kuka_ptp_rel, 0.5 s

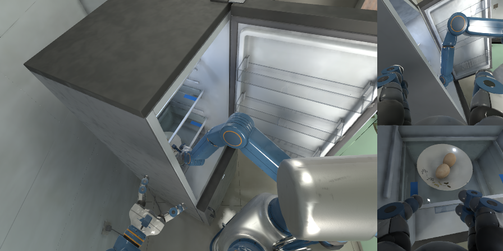R joints -21 59 -5 102 46 -28 42, 598 12 148, 69 8 -72, 16 -99 4, 56, tips 0 -40 116, 15 39 117, -15 39 117. L joints 18 -10 -15 124 60 89 -55, 327 202 532, 32 -94 -12, -89 -26 -36, 115, tips 0 72 116, 15 -71 117, -15 -71 117. Torso joints 254. Camera 71 181 1168, 51 -27 -82, -64 -75 -15

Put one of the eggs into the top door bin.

R: PTP_REL {A1 -2.62, A2 8.55, A3 -3.23, A4 -12.27, A5 9.78, A6 0.10, A7 -3.90}
R: GRIP(56.1)
L: PTP_REL {A1 0.03, A2 0.07, A3 -0.05, A4 -0.06, A5 -0.01, A6 0.08, A7 -0.04}
